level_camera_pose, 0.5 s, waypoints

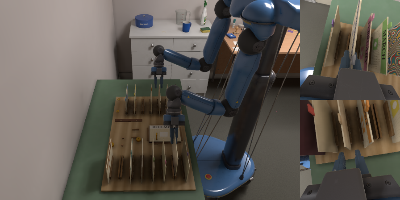R 56 873 1248, 0 85 -53, -100 -1 -1, 26. L 112 834 749, 0 77 -64, -100 -1 -1, 6. Base. Camera 973, 0 62 79, 100 0 0
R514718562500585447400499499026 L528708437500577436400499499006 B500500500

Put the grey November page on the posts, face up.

L530699451493547412407529523000
